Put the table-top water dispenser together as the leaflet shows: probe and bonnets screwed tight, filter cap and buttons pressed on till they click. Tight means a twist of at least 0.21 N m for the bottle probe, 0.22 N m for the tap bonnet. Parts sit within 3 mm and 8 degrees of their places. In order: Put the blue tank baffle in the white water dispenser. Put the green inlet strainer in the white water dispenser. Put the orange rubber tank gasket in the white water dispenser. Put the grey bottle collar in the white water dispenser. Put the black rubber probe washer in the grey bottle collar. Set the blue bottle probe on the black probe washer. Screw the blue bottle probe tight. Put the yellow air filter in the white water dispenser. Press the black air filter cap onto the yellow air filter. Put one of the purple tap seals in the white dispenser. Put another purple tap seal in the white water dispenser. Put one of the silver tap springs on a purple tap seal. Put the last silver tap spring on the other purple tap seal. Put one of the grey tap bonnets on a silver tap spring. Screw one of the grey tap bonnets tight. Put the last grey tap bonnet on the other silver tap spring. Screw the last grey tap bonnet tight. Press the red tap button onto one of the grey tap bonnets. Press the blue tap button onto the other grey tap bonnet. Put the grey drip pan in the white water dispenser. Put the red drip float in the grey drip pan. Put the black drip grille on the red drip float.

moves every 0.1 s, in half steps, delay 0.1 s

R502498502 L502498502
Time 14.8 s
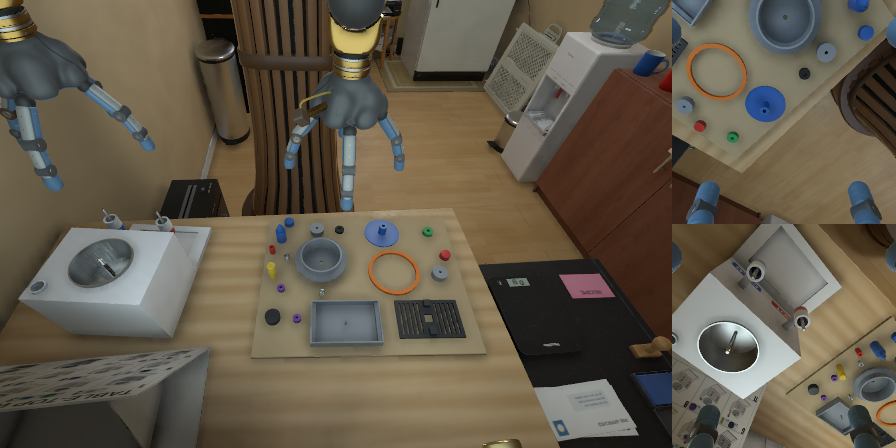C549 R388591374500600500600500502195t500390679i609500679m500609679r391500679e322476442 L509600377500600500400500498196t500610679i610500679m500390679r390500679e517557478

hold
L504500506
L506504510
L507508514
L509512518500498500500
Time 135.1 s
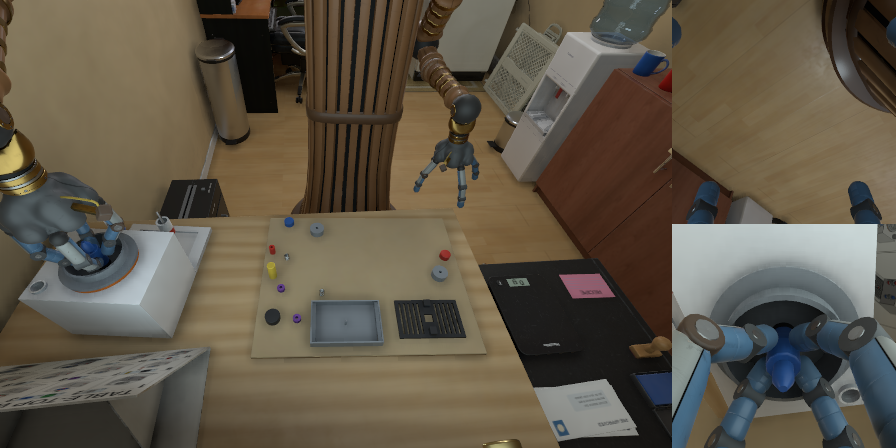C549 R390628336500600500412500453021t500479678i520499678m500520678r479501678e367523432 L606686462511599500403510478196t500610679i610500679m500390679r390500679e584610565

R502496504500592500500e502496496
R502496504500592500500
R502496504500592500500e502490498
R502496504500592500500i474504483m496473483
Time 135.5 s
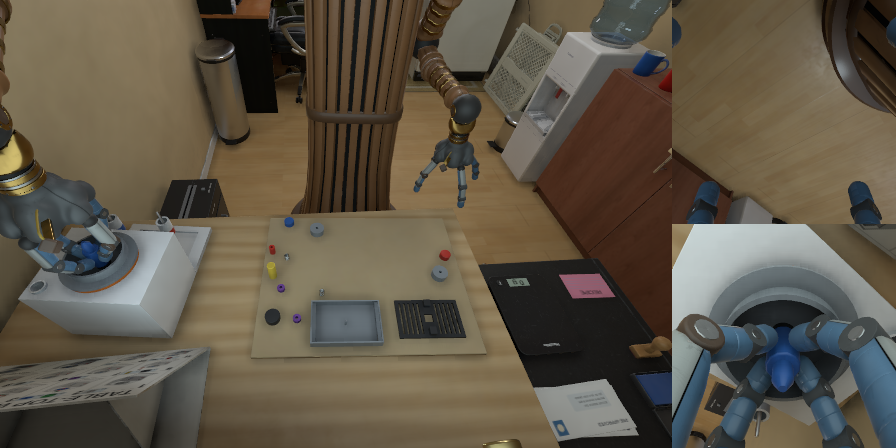C549 R389628336500600500403500523021t500479678i520499678m500520678r479500678e367522432 L606686462511599500403510478196t500610679i610500679m500390679r390500679e584609564

R504496504500592500500
R504496504500590500500e502490498
R504496504500566502500
R504496502500528502500
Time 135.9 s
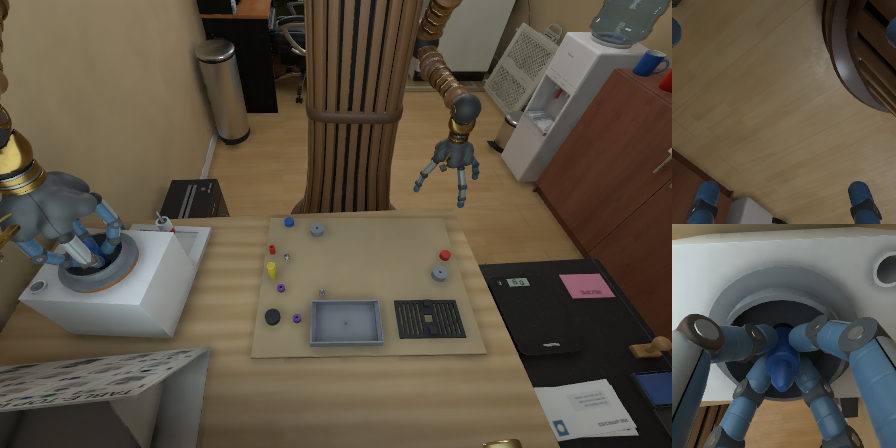C549 R389628336501600500439500579021t500479678i520499678m500520678r479500678e368520432 L606686462511599500403510478196t500610679i610500679m500390679r390500679e584609564

R504496502500506500500
hold
Ri476503485m497475484r526497484
Rt500508495i488501493m498487493r513498493
Rt500499500i500500501m500499500r501500500
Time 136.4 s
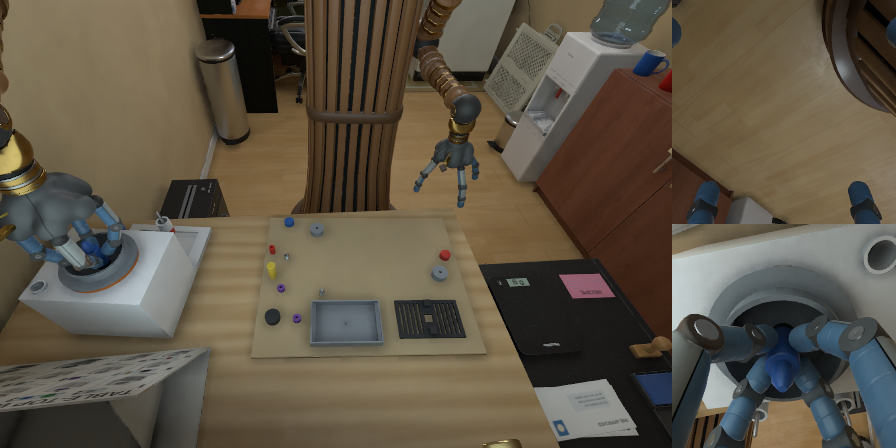C549 R389628336500600500444500583022t500479678i520500678m500520678r479500678e368519431 L606686462511599500403510478196t500610679i610500679m500390679r390500679e584609564

Ri501500500m500501500r499500500
Rt500499500i501500500m500502500r499500500
Rt500498499i501500499m500502499r498500499
Rt500497499i502500499m500503499r497500499
Rt500497500i503500499
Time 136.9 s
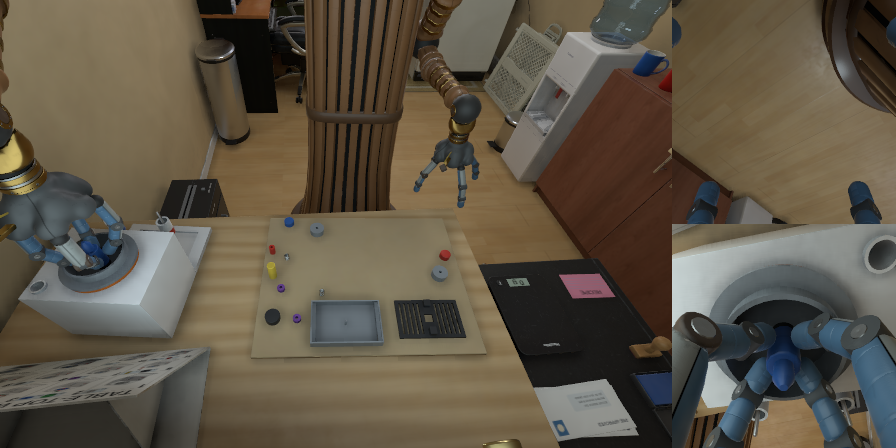C549 R390628336500600500444500583027t500477678i523499679m500523679r477500678e368519431 L606686462511599500403510478196t500610679i610500679m500390679r390500679e584609564

Rt500499500r498500500
R502496502500496500500m500502500r498500500
R500496502500488500500t500499501i502500501m500502501r498500501
R500498502500464500500m500502501
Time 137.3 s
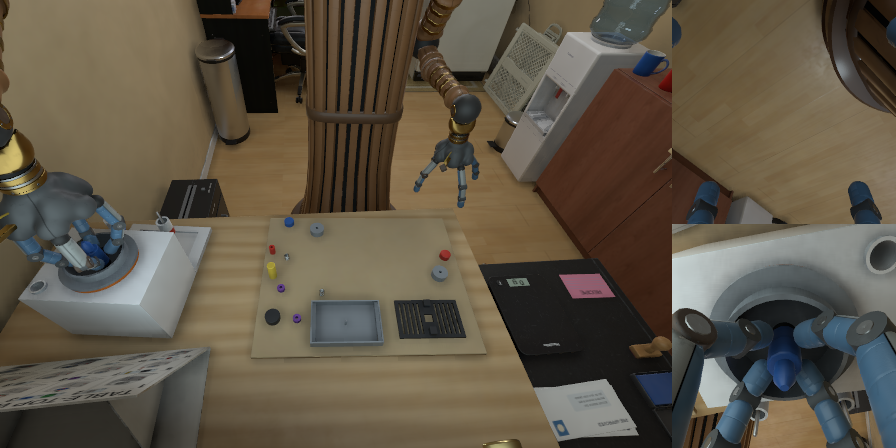C549 R390628336500600500443500582031t500474678i525499678m500525678r474500678e368519431 L606686462511599500403510478196t500610679i610500679m500390679r390500679e584609564

R502498502498432500500i502500501m500502501e498506504
R502498502498414500500
R502496504500410502500t500499500e500506500
R502498502500410500500
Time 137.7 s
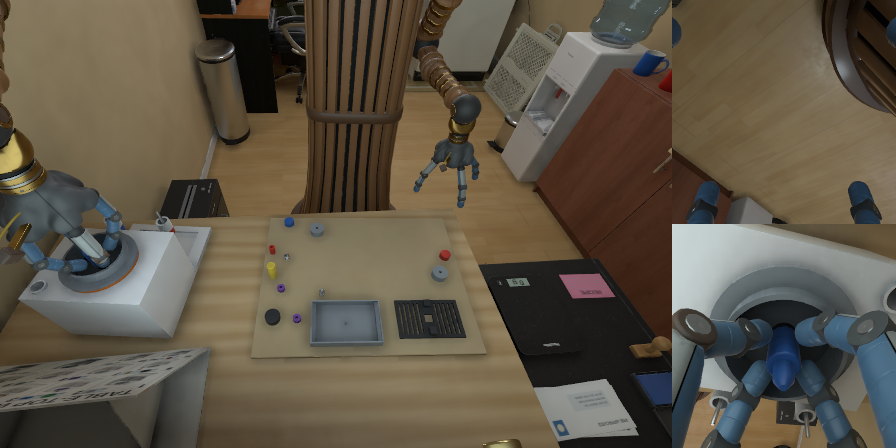C549 R390628336500600500413501549034t500473679i527499679m500527679r473500679e368520432 L606686462511599500403510478196t500610679i610500679m500390679r390500679e584609564

R502498502500410500500e500508500
R502498502500410500500
R502496502500410500500e500508500
R502498502500410500500
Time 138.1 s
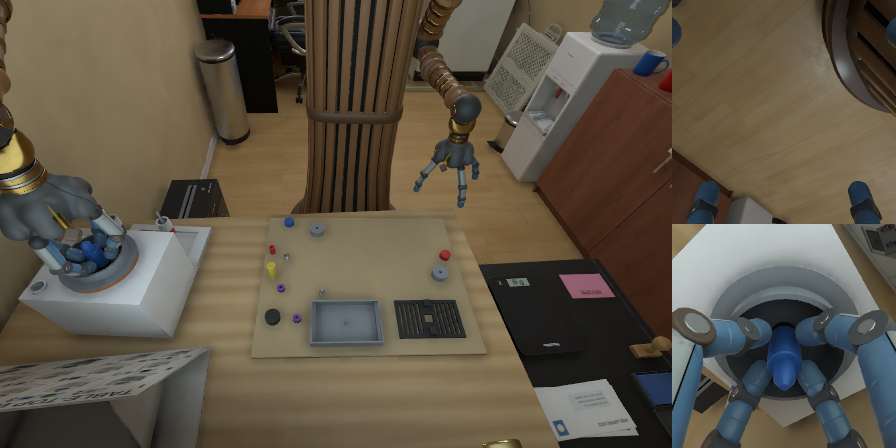C549 R390628336500600500402500481036t500472679i527499679m500527679r473500679e367522432 L606686462511599500403510478196t500610679i610500679m500390679r390500679e584609564

R500496502500410500500e500506500
R502498502500410500500
R502498502500410500500e500504498
R502498502500410500500
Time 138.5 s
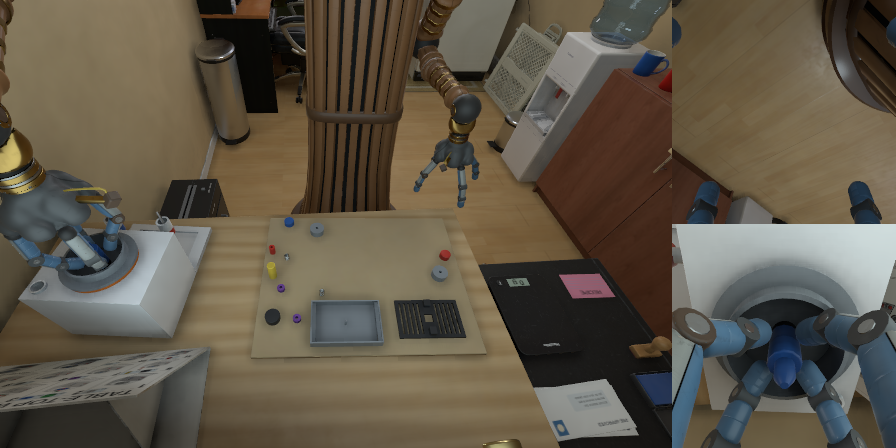C549 R389627336500600500438500422036t500472679i527499679m500527679r473500679e367523433 L606686462511599500403510478196t500610679i610500679m500390679r390500679e584609564

R502496502500410500500e500502498
R504498502500410500500
R504496502500408500500e500502502
R502498502500410500500
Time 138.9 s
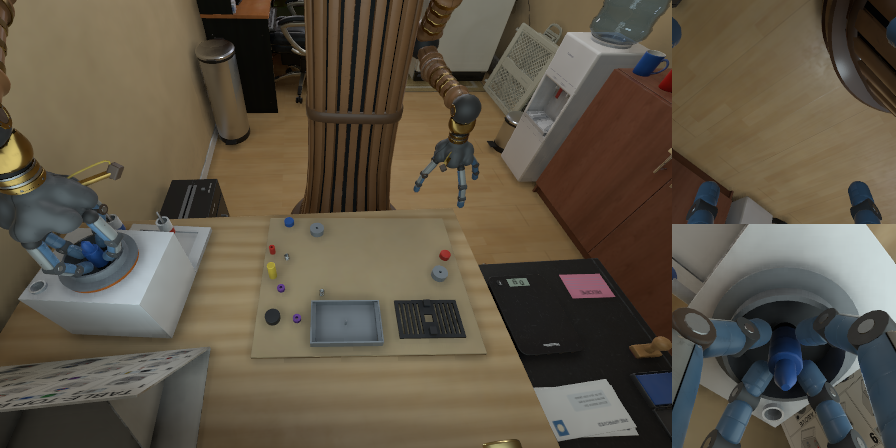C549 R390627336500600500503500400036t500472679i527499679m500527679r473500679e367524433 L606686462511599500403510478196t500610679i610500679m500390679r390500679e584609564

R502498502500410500500e500504502
R502498502498410500500
R502496502498410502500e500500500
R502498502500410502500
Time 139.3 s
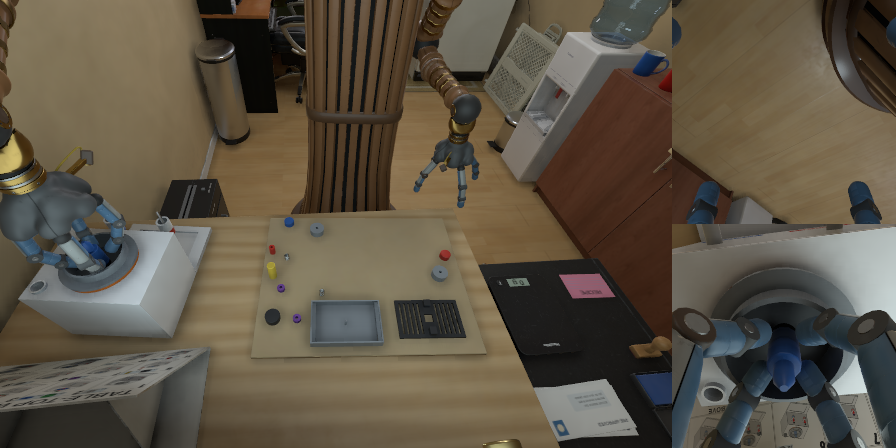C549 R390628336501600500567499426036t500472679i527499679m500527679r473500679e367525433 L606686462511599500403510478196t500610679i610500679m500390679r390500679e584609564

R502496500500410500500e502504496
R502498502500410500500
R502496502500410500500e500500502
R502498502500410500500
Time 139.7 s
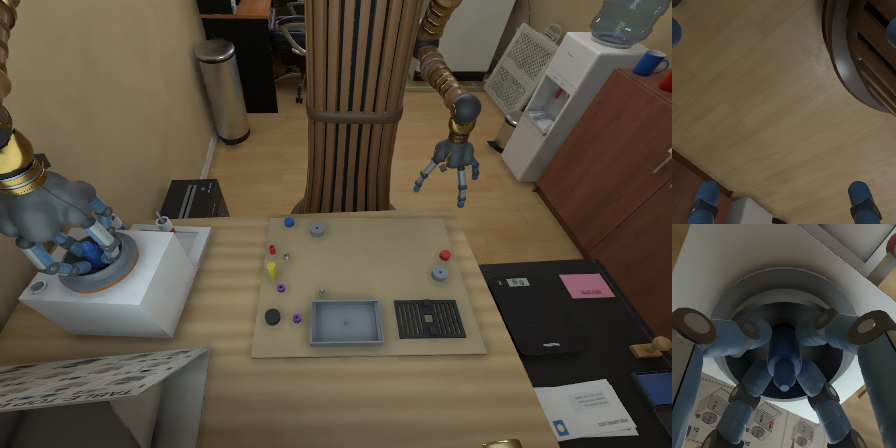C549 R389628336500600500599500487036t500472679i527499679m500527679r473500679e367526433 L606686462511599500403510478196t500610679i610500679m500390679r390500679e584609564

R502498502500410500500e502504496
R502498502500410500500
R502496502498410500500e500504498
R504498504498410500500
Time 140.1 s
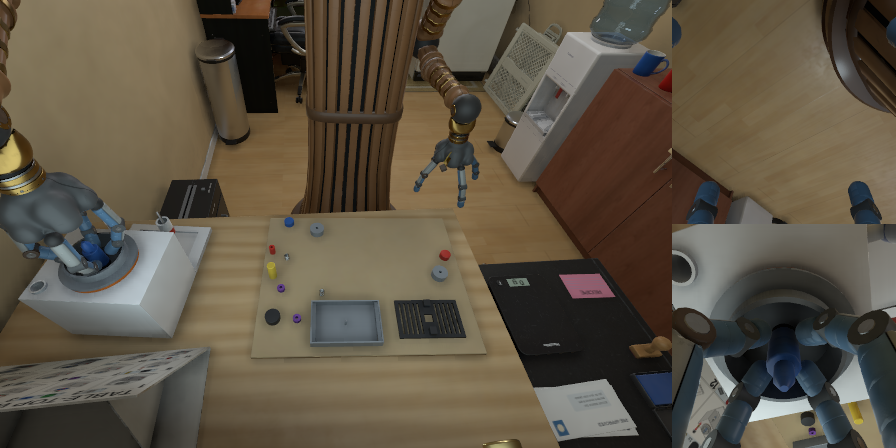C549 R389627336500600501584499554036t500472679i527499679m500527679r473500679e367526433 L606686462511599500403510478196t500610679i610500679m500390679r390500679e584609564

R502496504500410500500e500504500
R502496502500410500500e502500496
R502498502500410500500
R502498502498426500500t500504500i496501500m500495500r504500500e500500500
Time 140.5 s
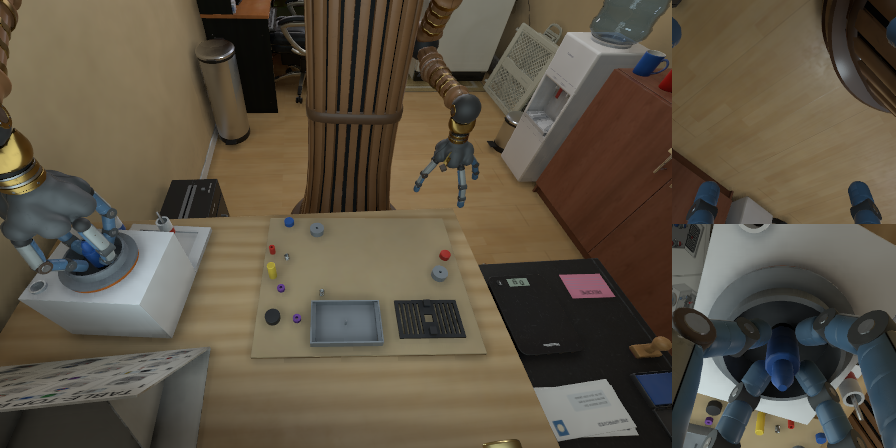C549 R390627337500600500529499596036t500472679i527499679m500527679r473500679e367527434 L606686462511599500403510478196t500610679i610500679m500390679r390500679e584610565

R502500502498458500500
R502496502500484500500t500504500i495500500m500495500r505500500
Rt500504500i495500500m500495500r505500500
Rt500504500i495500500m500495500r505500500
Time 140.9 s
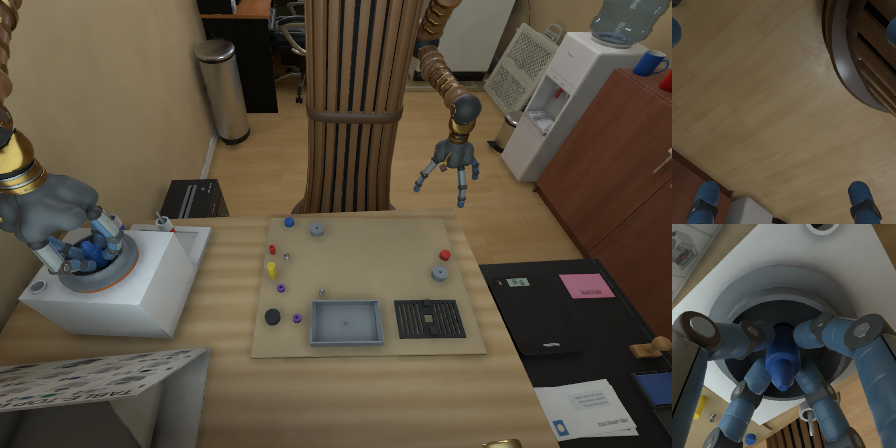C549 R390628337501600500492500600028t500476679i524500679m500523679r476500679e367527434 L606686462511599500403510478196t500610679i610500679m500390679r390500679e584609564

R502498502t500499500i498500500m500494500r501500500
R502498502500518502500t500506497i490500495m500490495r510500495
R502500502500556502500t500513492i480500488m500480487r520500488
R502500500500584500500t500521488i472501481m499472480r529500481e502502496
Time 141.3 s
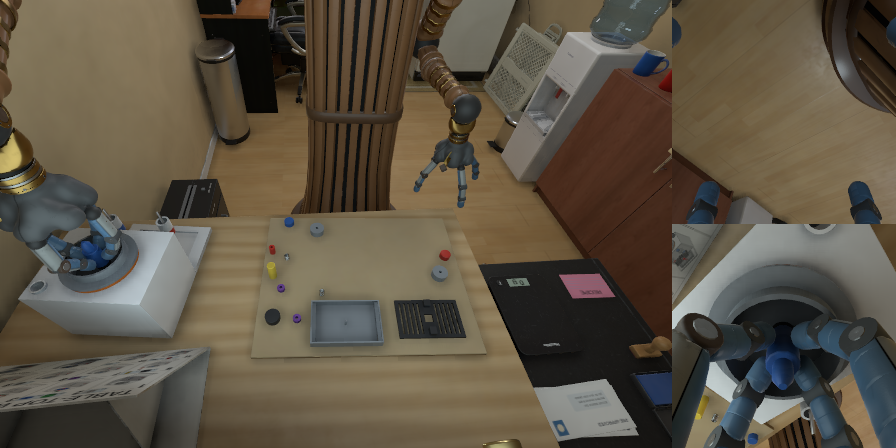C549 R389627337500600500498500600025t500476679i522500679m500521680r478500679e367527434 L606686462511599500403510478196t500610679i610500679m500390679r390500679e584609564

R502498500498592500500t500519489i473501482m499473482r528499482
R502496502500592500500e500498500
R502496502500592500500i474500483
R502496502500592502500i474501484r527498483e502496496
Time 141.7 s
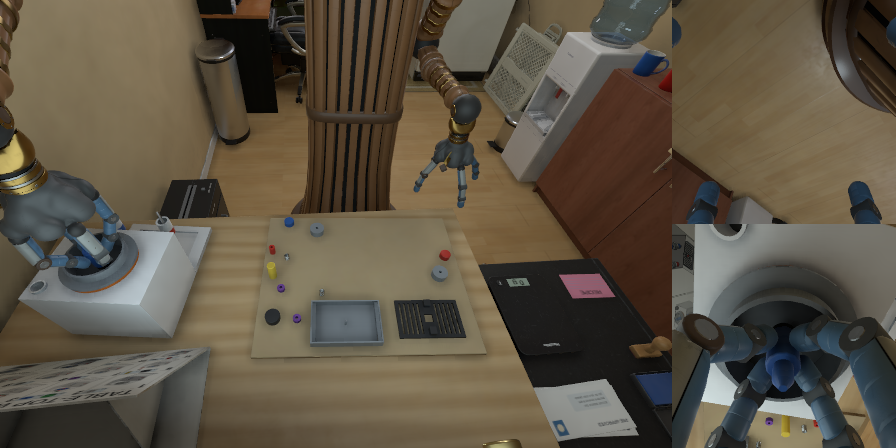C549 R390628337501600500561500579021t500479678i520500678m501520678r479501678e367527434 L606686462511599500403510478196t500610679i610500679m500390679r390500679e584609564

R502496502500592500500
R500496502500592500500e502496496
R500496502500592500500
R500496502500592500500e502498494
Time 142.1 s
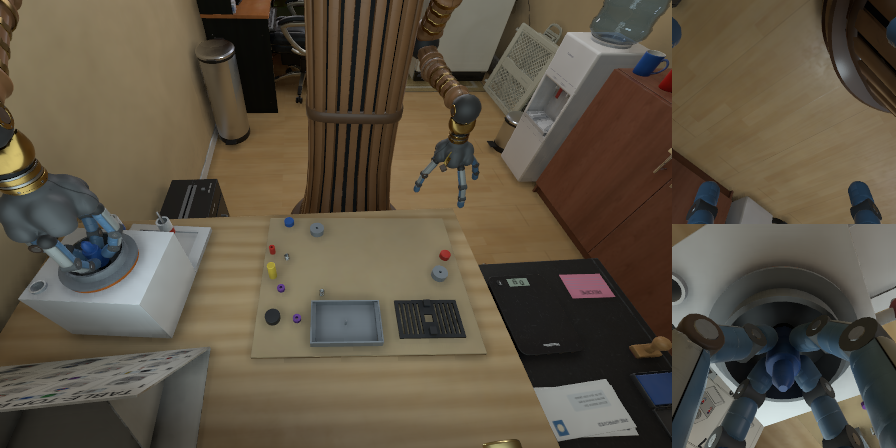C549 R390628336500600500598500520021t500479678i520500678m501520678r479501678e367526433 L606686462511599500403510478196t500610679i610500679m500390679r390500679e584609564

R500496502500592500500m498473482r527497483
R502496502500592500500e502494496
R500496502500592500500
R500496504500592500500
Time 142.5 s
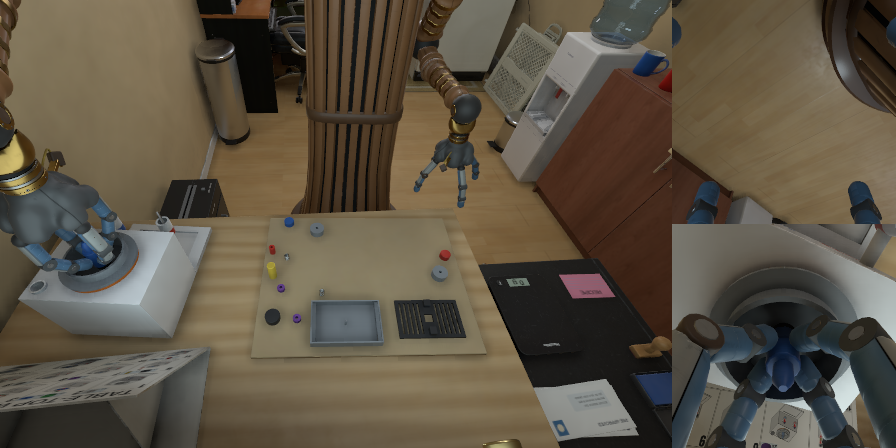C549 R390628336500600500587499451021t500479678i520500678m501520678r479501678e367525433 L606686462511599500403510478196t500610679i610500679m500390679r390500679e584609565

R500496504500592500500e500496498
R500496504502592500500
R502496504502592500500e504496492
R502496504500592500500
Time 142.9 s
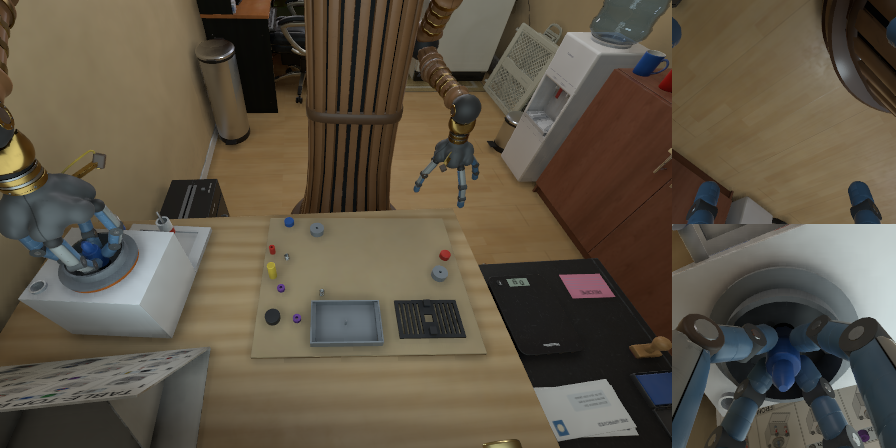C549 R390628336500600500533500406021t500479678i520500678m501520678r479501678e367525433 L606686462511599500403510478196t500610679i610500679m500390679r390500679e584610565

R502496504500592500500e500496498
R502496504500592500500
R502496504500592500500m497473483r527496483e502494500
R502496504500592500500
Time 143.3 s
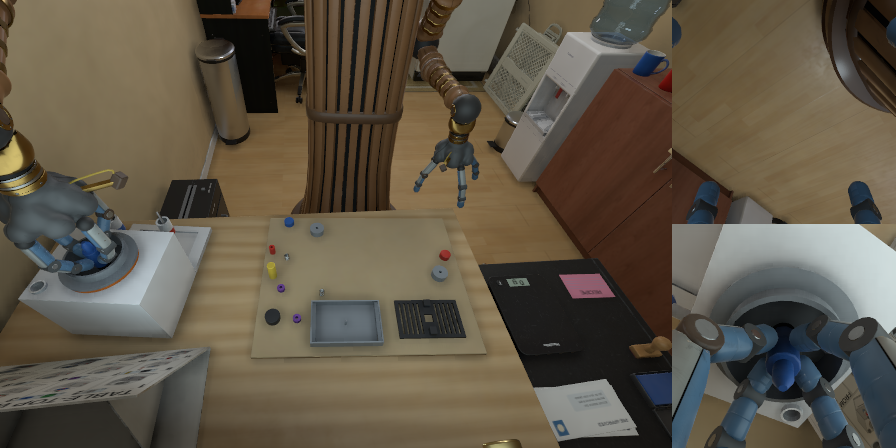C549 R390628336500600500463500407021t500479678i520500678m501520678r479501678e367524433 L606686462511599500403510478196t500610679i610500679m500390679r390500679e584609564

R502496504500592500500
R502496504500592500500e502498496
R502496504500592500500
R502496504500592500500e502494496
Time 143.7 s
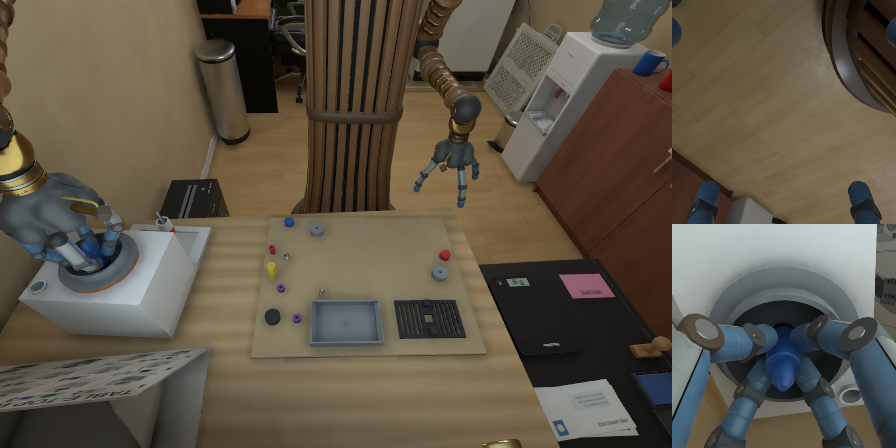C549 R389628336500600500411500454021t500479678i520500678m500520678r479501678e367523432 L606686462511599500403510478196t500610679i610500679m500390679r390500679e584609564

R504496504500592500500
R504496504500592500500e502490498
R504496504500592500500
R504496504500592500500e502496496
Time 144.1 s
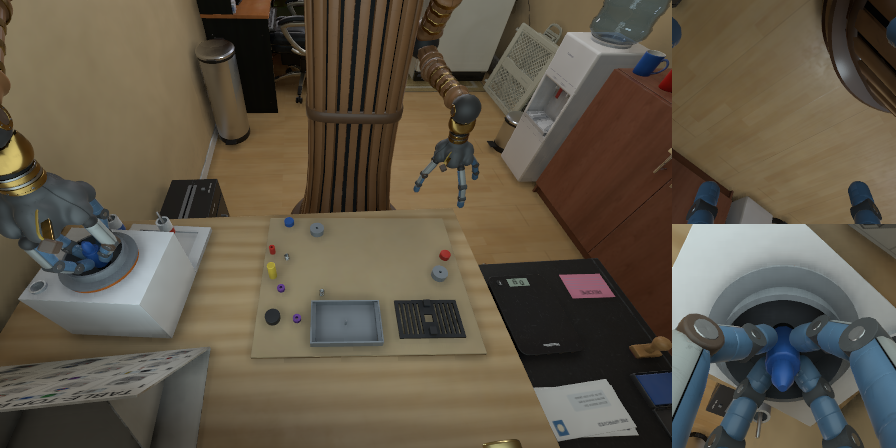C549 R389628336500600500403500524021t500479678i520500678m500520678r479500678e367521432 L606686462511599500403510478196t500610679i610500679m500390679r390500679e584609564

R504496502500592500500
R504496502500580500500e504492492
R504496502500544500500
hold
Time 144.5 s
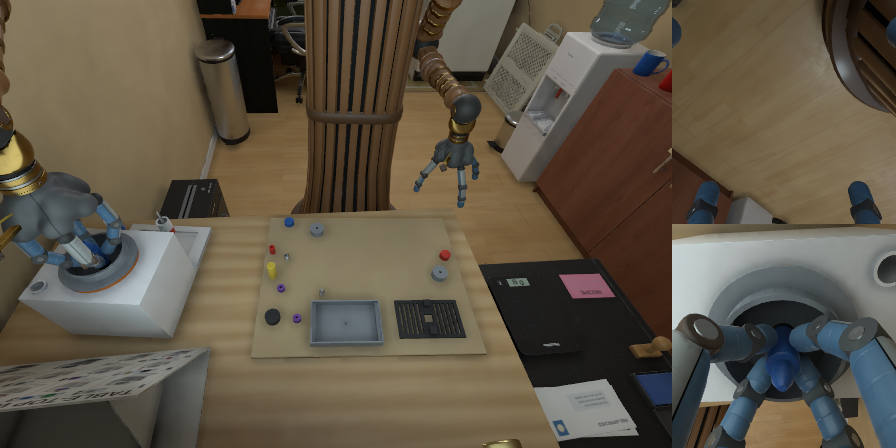C549 R389628337501600500439500580021t500479678i520500678m500520678r479500678e368520432 L606686462511599500403510478196t500610679i610500679m500390679r390500679e584609565

hold
Rt500516491i476502486m497475485r525496485
R502494502t500507496i489501494m499488494r512498494
R502494502500492500500t500499500i500499500m501500500r500500501
R504494502500480502500t500499500i501500500m500501500r499500500
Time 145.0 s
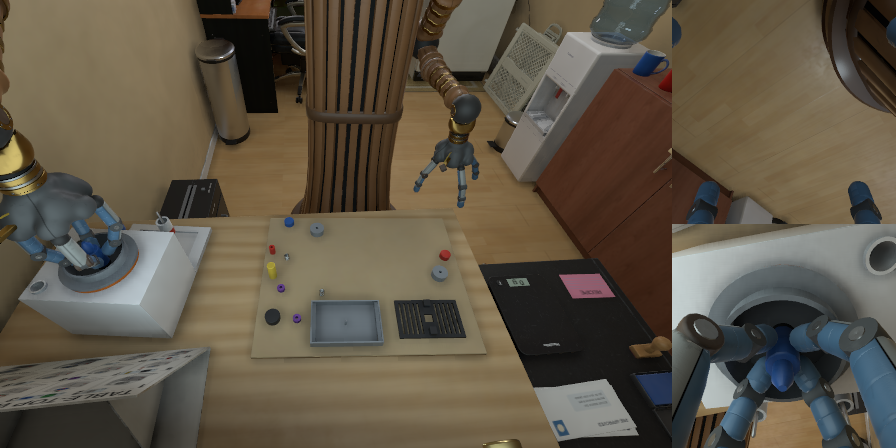C549 R389628337501600500443500582022t500478678i520500678m500520678r479500678e368520431 L606686462511599500403510478196t500610679i610500679m500390679r390500679e584609564

R504496502500450502500t500499500i501500500m500502500r499500500
R502496502500422500500t500498499i501500499m500502499r498500499e500506500
R502498502500412498500t500497500i502499499m500502499r497500499
R502498502500410500500i502499499m500502499e498512504
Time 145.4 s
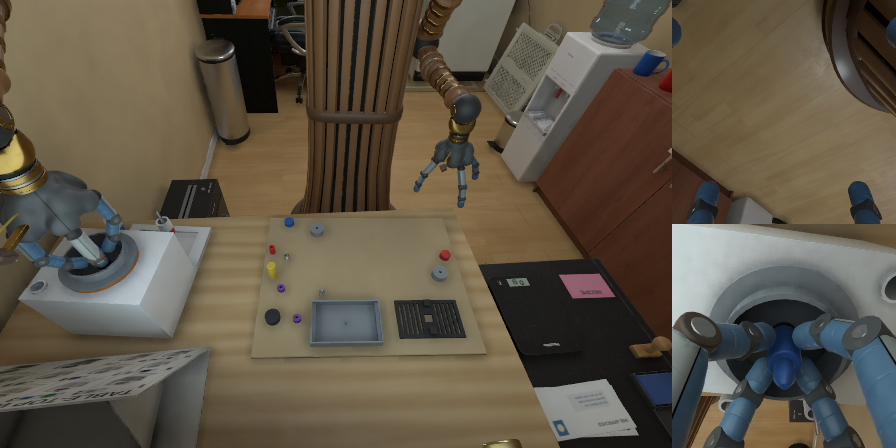C549 R390628337500600500417500556027t500476678i523501679m500523679r477500679e368520431 L606686462511599500403510478196t500610679i610500679m500390679r390500679e584609564

R502498502500410500500t500499500e500508500
R500498502500410500500
R502498502500410500500i502500500m500503500r498500500e500504502
R502496502500408500500t500499501i502500501m500503501r498500501
